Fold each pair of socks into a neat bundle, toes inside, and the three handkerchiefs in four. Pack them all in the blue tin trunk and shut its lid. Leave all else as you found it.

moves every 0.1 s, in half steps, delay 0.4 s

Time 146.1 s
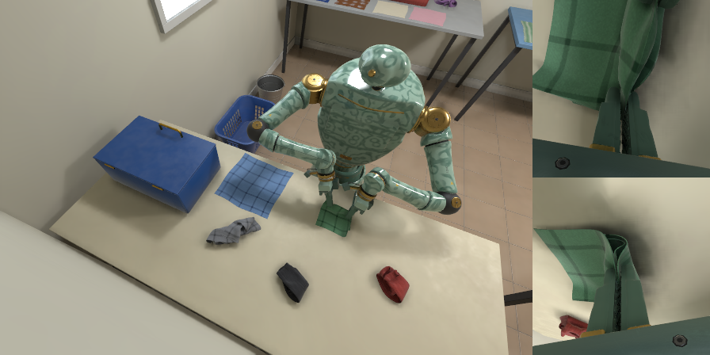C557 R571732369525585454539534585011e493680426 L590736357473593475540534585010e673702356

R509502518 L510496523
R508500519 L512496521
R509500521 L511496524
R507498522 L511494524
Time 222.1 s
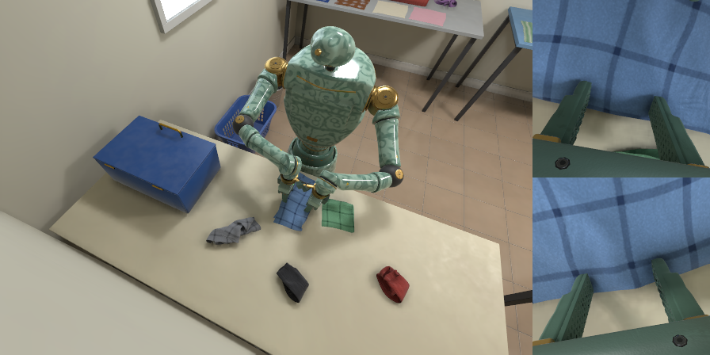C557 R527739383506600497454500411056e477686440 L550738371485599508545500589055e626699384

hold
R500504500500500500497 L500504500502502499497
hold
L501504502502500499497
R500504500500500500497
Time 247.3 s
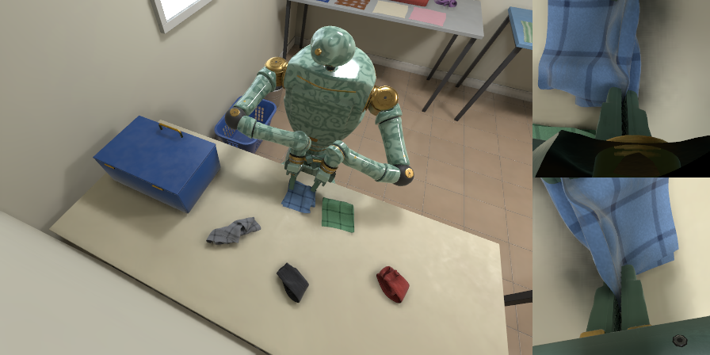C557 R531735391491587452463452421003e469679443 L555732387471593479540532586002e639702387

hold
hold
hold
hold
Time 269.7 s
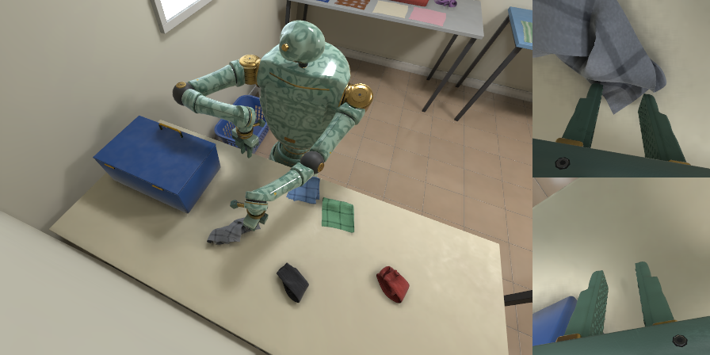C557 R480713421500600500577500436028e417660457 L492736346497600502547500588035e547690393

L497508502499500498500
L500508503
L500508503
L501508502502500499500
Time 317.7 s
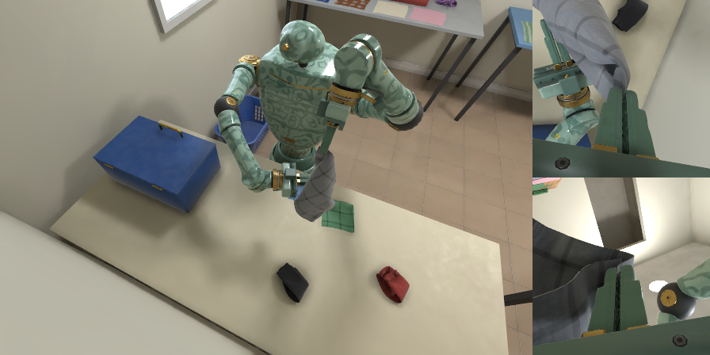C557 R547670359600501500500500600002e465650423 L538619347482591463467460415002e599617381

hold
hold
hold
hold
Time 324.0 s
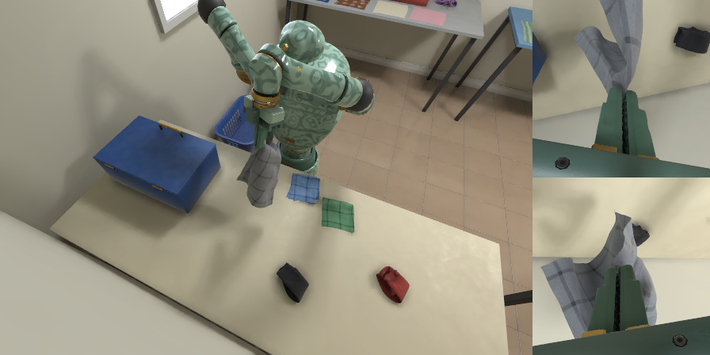C557 R504668395509573433599498511002e455589475 L495632362489596476563488424002e565610392

R485500529524518502500e483514485 L470532511505486503500
R484502528524518502500e483516485 L473532511504486502500
R485502527523516500500e483516485 L471534512504486502500
R485502527523516497500e482516486 L470536513504486502500e473526498
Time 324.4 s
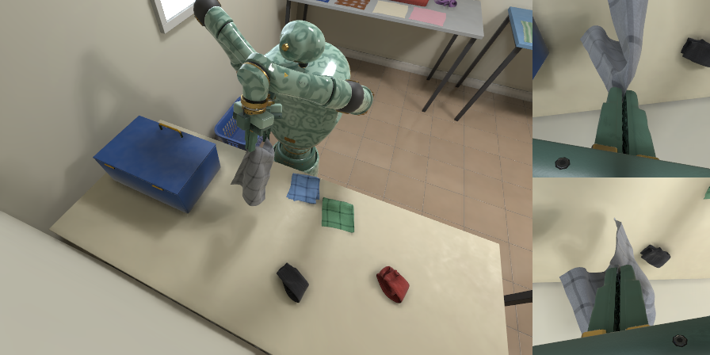C557 R500668402501585448600498497002e451591474 L488639365490597478572492431002e558613394

R484502525522518496500e479518486 L471536512504486502500
R483502524522518496500e477520487 L471540512504486502500
R483502524519518495500e477522487 L471542512504486502500
R484502525519518495500e477522487 L473544514506486501500
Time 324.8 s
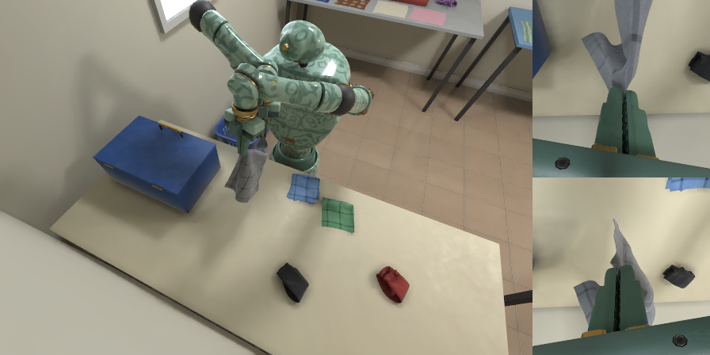C557 R498669407496592461599499487002e448594472 L482646366491598480578495438002e554615394

R486502524521518494500e479522489 L473544514506486501500e474530502
R484502522521516494500e480522488 L473546514503486500500e474536502
R483504521522516496500e479524489 L473548514503486500500
R485502519519516495500e481522489 L475544514504488502500
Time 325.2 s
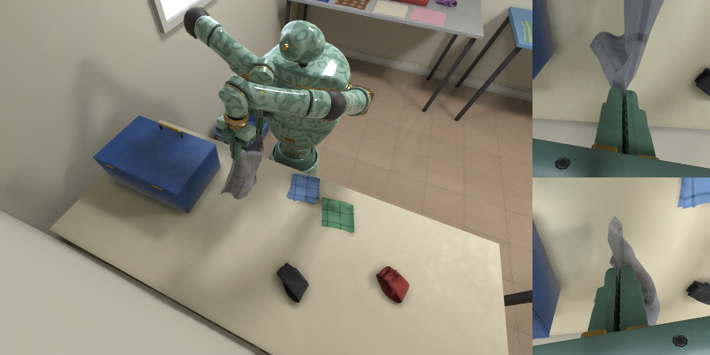C557 R494669413495597478596498472002e441599469 L476656369492598483585498447002e547622395

R488502514515512496500e485518491 L483534511504490502500
R495500509509508498500e491510495 L491520507
L497508505500498500500
L500500503
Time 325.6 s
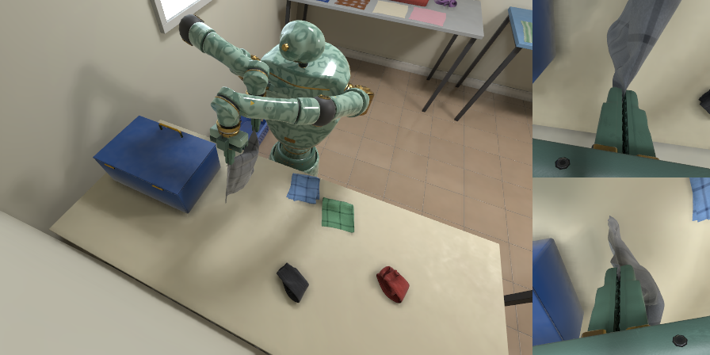C557 R491670417498600492593499462002e438603467 L470665372493599485589499455002e543627396

hold
hold
hold
hold
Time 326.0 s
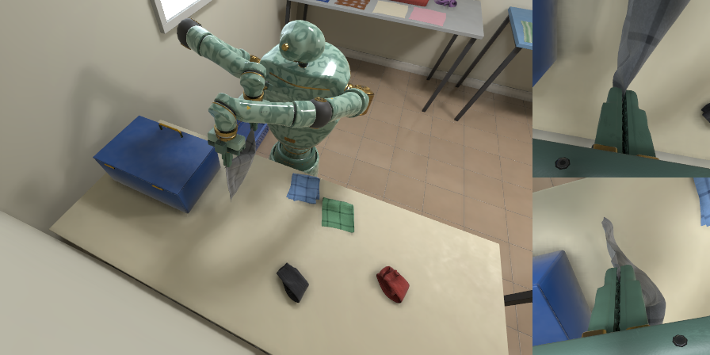C557 R489670418499600497591500458002e436605466 L468669373493599485591500458002e541630396

hold
hold
hold
hold
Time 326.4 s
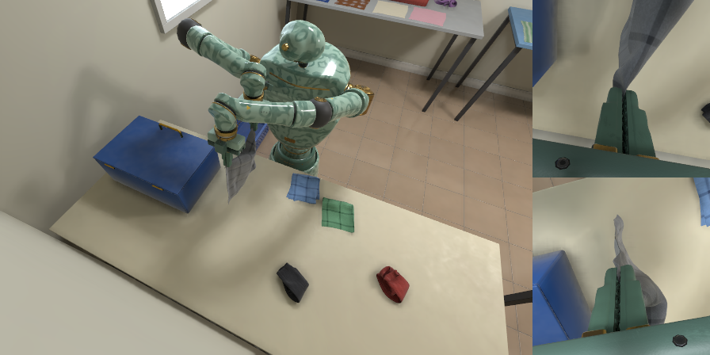C557 R489670418499600497591500458002e436605466 L468669373493599486591500458002e541630396

hold
hold
hold
hold
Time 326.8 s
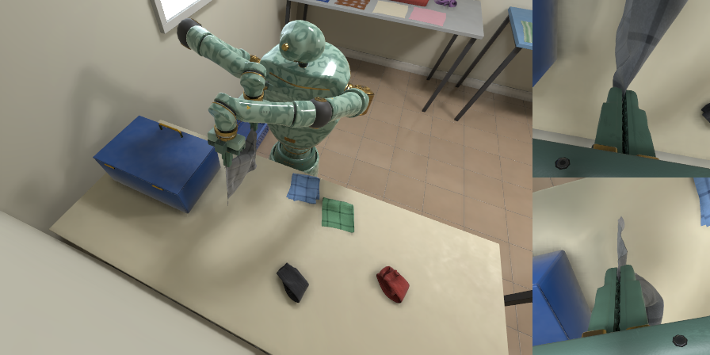C557 R489670418499600497591500458002e436605466 L468669373493599486591500458002e541630396

hold
hold
hold
hold
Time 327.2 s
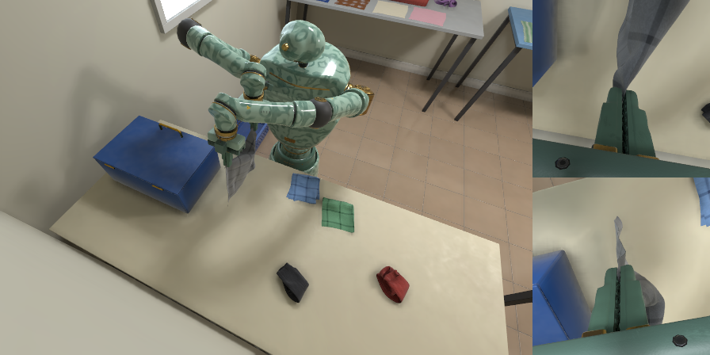C557 R489670418499600497591500458002e436605466 L468669373493599486591500458002e541630396

hold
hold
hold
hold
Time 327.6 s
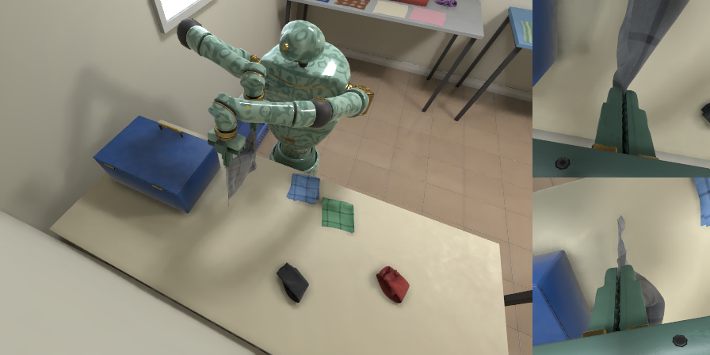C557 R489670418499600497591500458002e436605466 L468669373493599486591500458002e541630396

hold
hold
hold
Re487522487
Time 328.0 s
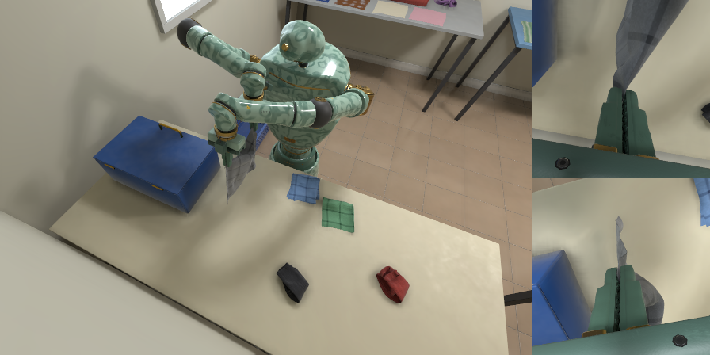C557 R489670418499600497591500458002e436605466 L468669373493599486591500458002e541630396

Re473546473
Re470558465 L500500500
Re476556466
Re481556466
R500500503e485552471
R494500505502500503500e492530483 L492500503501498504500
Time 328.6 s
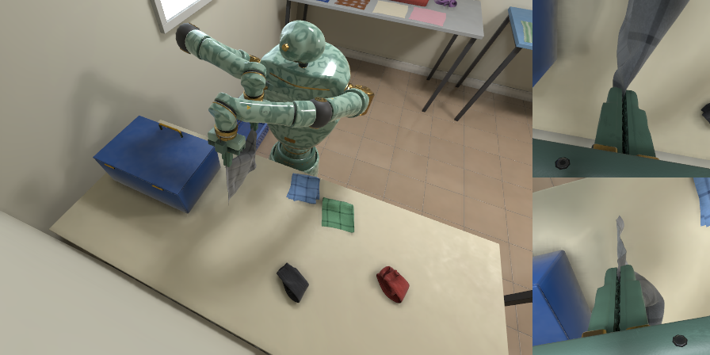C557 R489670418499600497591500458002e433610464 L468669373493599485591500458002e541630396

R489500511505500506500e498506497 L485500507503498510500
R484498518506502508500 L479502509504500515500
R479498522506502511500 L476502508504500518500
R476500521507500512500 L472504509502498519500
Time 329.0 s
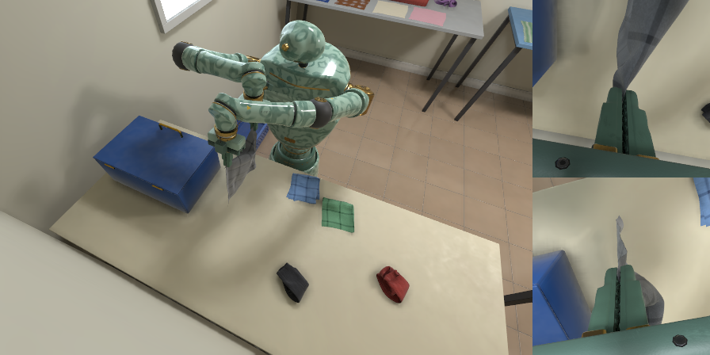C557 R489670418499600497591500458002e428622456 L468669373493599486591500458002e541630396

R475500520507500512500 L470504511503498520500
R476498521507500512500e506472521 L470502511503500520500
R477498523508500514500e515454529 L472502509503500520500
R479498522510500513500e533424545 L470502511503500520500
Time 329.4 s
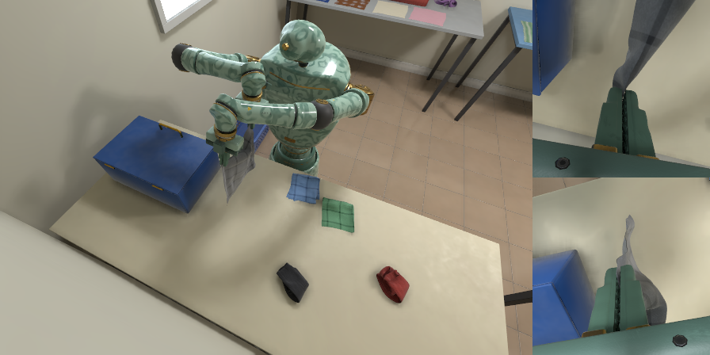C557 R485670422492600501590508458002e428620459 L463669374482598488590511459002e543631394

R479498519506500511500e546412558 L473502511505498519500
R481498515503500508500e543428552 L481500508504498515500
R485500509502500506500e533452535 L487500505501500512500
Re518476516
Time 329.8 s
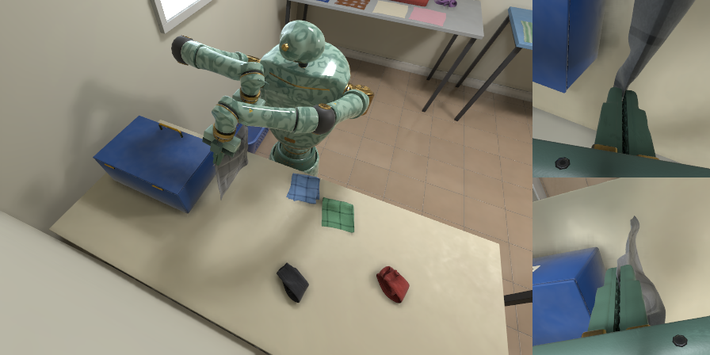C557 R480670425484599506589517458002e429615462 L458670376470595490588523460002e544633392

R498500501 L498500501
hold
hold
hold
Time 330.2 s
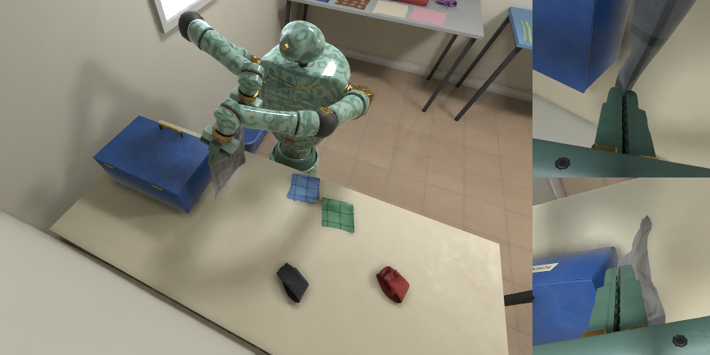C557 R476670429479597510588524459002e437601472 L453671378460591492586534461002e545635390

hold
hold
hold
hold
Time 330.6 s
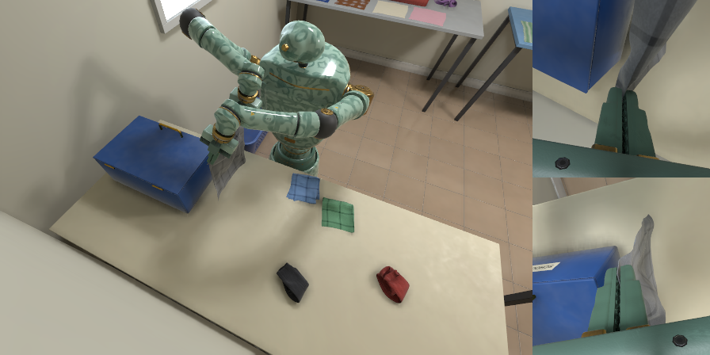C557 R476670429478597510588524459002e438600473 L453671378459591492585535461002e545635390

hold
hold
hold
hold
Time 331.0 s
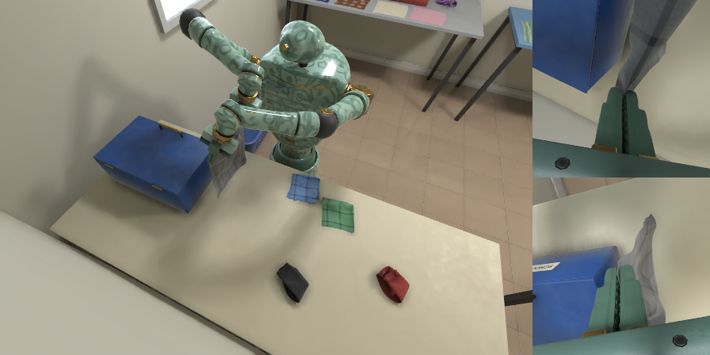C557 R476670429478597510588524459002e438600473 L453671378459591492585534461002e545635390

R506504501499500498500 L503508498
R512512499e493512485 L507518492
R519522495499502496500e488522474 L515528486
R524526492498502494500e492522471 L519532482
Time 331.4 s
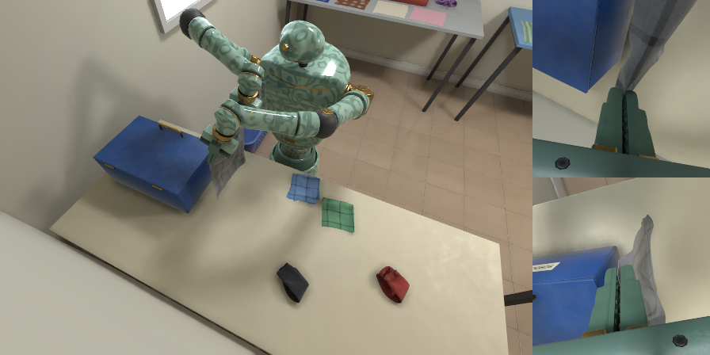C557 R476670429478597510588524459002e438600473 L453671378459591492585534461002e545635390

R530526489498500494500 L524530482
R531522488 L527524479499500498500
R536520487499500498500 L534520479499500496500
R539518485 L537516479499500496500
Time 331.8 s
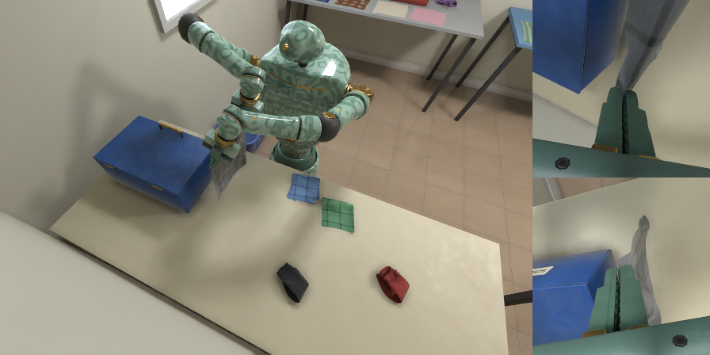C557 R479674428481598510588522458002e437602470 L455675376459591492585534461002e547637388

R540516484 L538516478498500497500
R540516484 L538518478498500497500e532498483
R540518484499500498500 L538520480498500494500e529502485
R539520485 L538520483498500494500e525504486
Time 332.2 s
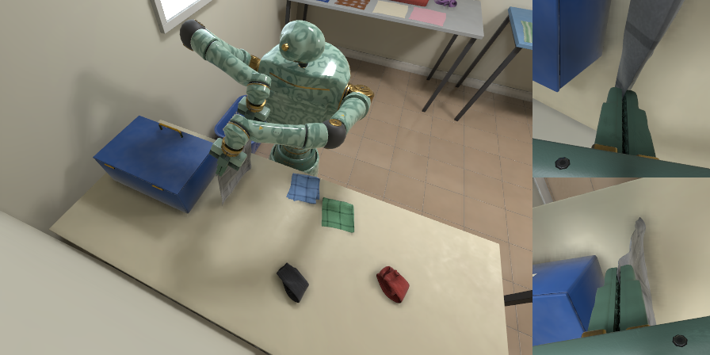C557 R487679424482598509589520458002e440605461 L462681371461592491586533460002e554640382

R536522485499500498500 L536522485498500494500
R536522485499500498500 L536522485498500494500
R535524486498500497500 L535524486497500492500
R533526487 L532526485497500492500
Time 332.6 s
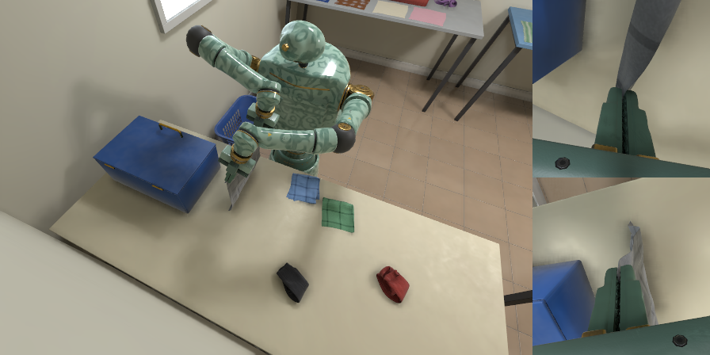C557 R494683421483598508589519458002e445605455 L469685367464593490587529460002e559640379

R533528487499500496500 L532528485497500492500
R533530487498500494500e520514477 L533530487497500492500
R531530488496500495500e520516477 L531532488497500492500
R530532489496500495500e519520475 L529532488497500492500
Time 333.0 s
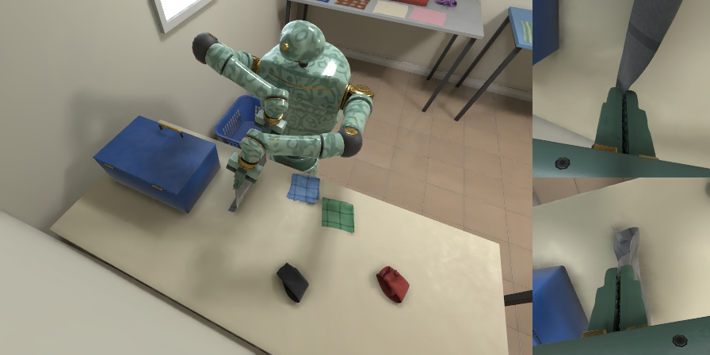C557 R502688417484598508589517458002e452609447 L477691363469594488588524459002e565643376

R529532488498500494500e514522476 L529532488497500492500
R529534488498500494500 L530532487497500492500
R529532488495500494500 L531532488495500491500
R530532489495500494500 L531532488495500491500
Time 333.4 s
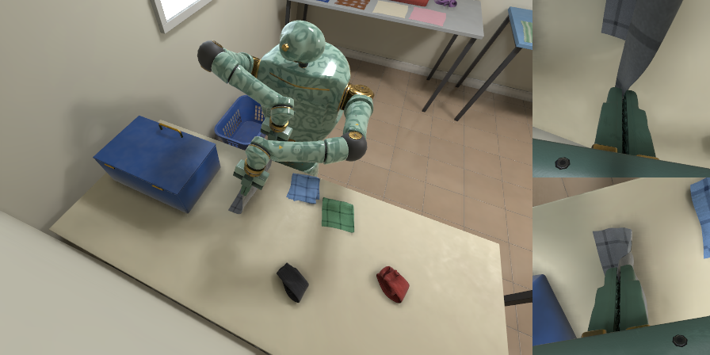C557 R508694415487599506590514458002e455611443 L482697360473595486589519459002e568645374

R529532488497500492500 L530534487494500489500
R530532487497500492500 L530534487494500489500
R530532487495500491500 L529532488494500489500
R530530489495500491500 L529530488496500488500
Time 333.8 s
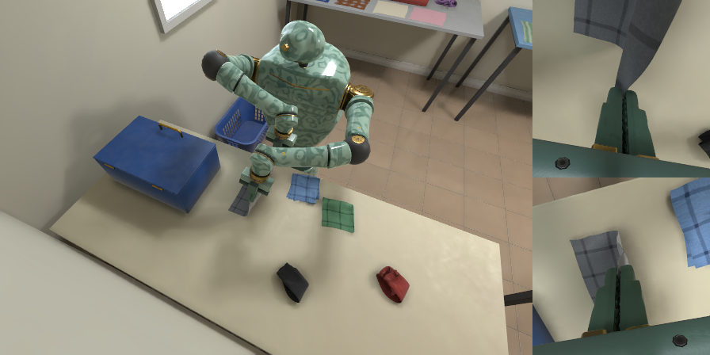C557 R515702412492600504590509458002e459617436 L489705357479596483590512458002e572648373

R524524492497500492500 L524524492495500491500
R517516492 L516518495498498494500
R508508497499500498500 L509510498e500496500
R503502500499500498500
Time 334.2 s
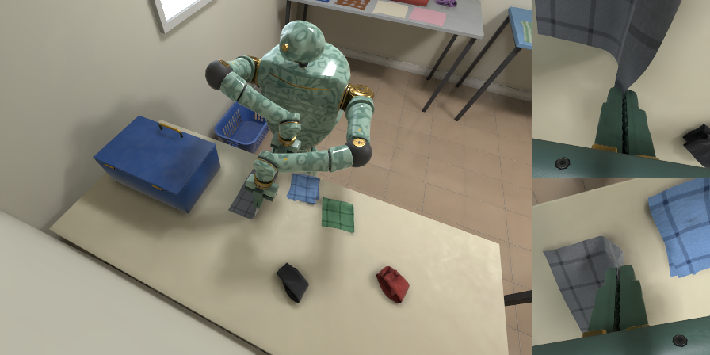C557 R520709409497600502591504458002e461622433 L495711354486597479591504458002e574649372

hold
hold
hold
R501500502
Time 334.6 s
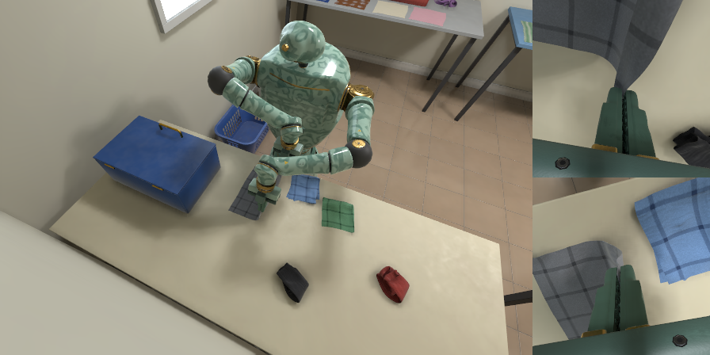C557 R523712407499600501591501458002e462626431 L498715353490597478591500459002e574650372

hold
R495500504499500498500 L497500502499502498500
R489502506498500497500 L492500503498502497500
R481504508497500492500 L484504505497500492500
R473506511495500491500e460504514 L479506506495498491500
R471508512496500488500e452506517 L476510508494500489500
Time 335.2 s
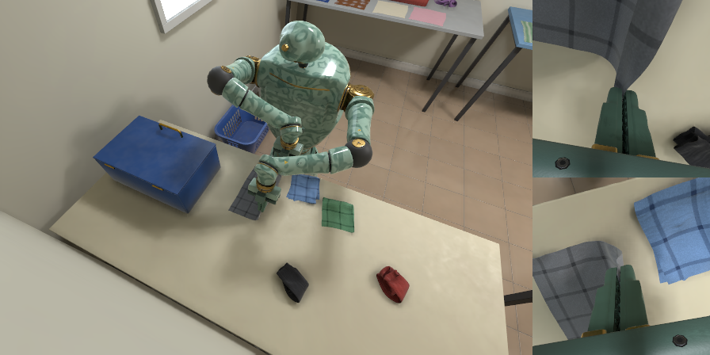C557 R523712408500600500591500458002e462626431 L498715353490597478591500458002e574650372

R471510512496500488500 L477508510494500489500
R471512512495500491500 L477510510495500491500
R471514512495500491500 L479512509495500491500
R473514511495500491500 L479514509495500491500
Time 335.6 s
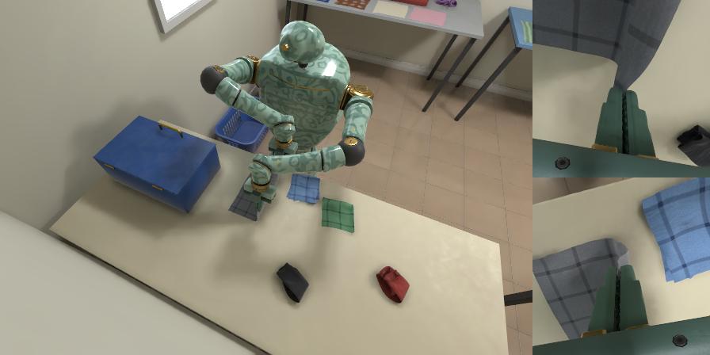C557 R519713409505600498590494458002e456626433 L494716354495597476591494458002e569650374

R473516514495500491500 L477514510494500492500
R473518514495500491500 L480516510494500492500
R476520511497500490500 L482516509497500492500
R476522511497500490500 L482518509497500492500
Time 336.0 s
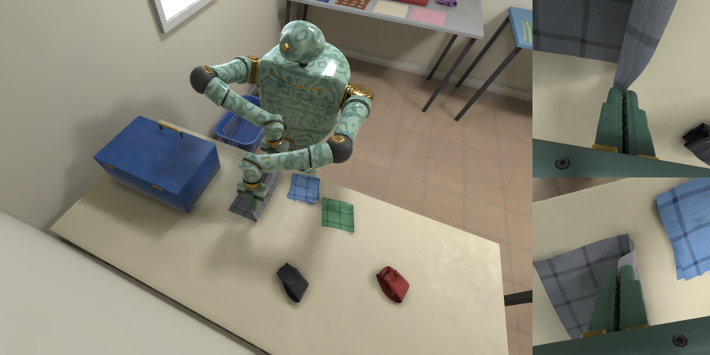C557 R513716412513599494590486458002e446629436 L490718356502596473590486459002e560651377

R477522510495500491500 L482518509495502491500
R479522512495500491500 L482518509495500491500
R480522510495500491500 L483520508497500492500
R480524510495500491500 L485522507495500494500
